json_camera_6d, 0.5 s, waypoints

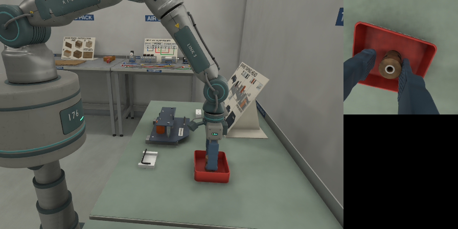R 133 151 783, 0 92 38, 8 -38 92, 46. Base. Camera 1324, 1 -92 -38
{"arm": {"position": [0.133, 0.151, 0.783], "rotation": [-0.997, -0.036, 0.075, 0.083, -0.380, 0.921], "gripper": 0.046}, "base": [0.000, 0.000, 0.000]}

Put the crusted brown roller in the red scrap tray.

{"arm": {"position": [0.133, 0.128, 0.776], "rotation": [-0.997, -0.036, 0.075, 0.083, -0.380, 0.921], "gripper": 0.070}, "base": [0.000, 0.000, 0.000]}
